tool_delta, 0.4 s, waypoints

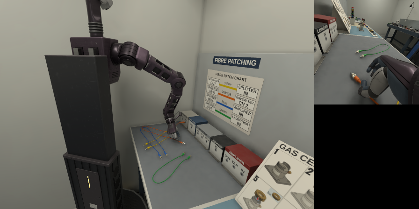R 151 545 836, 47 88 -12, -25 0 -97, 14, tips 15 21 91, 14 58 92, 5 37 62, -8 34 55, -18 33 50. Base. Camera 576, 0 34 94, 100 -1 0

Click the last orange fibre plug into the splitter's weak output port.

R500499503500500500501t500500500i500500500m500500500r500500500l499500499 B500500500
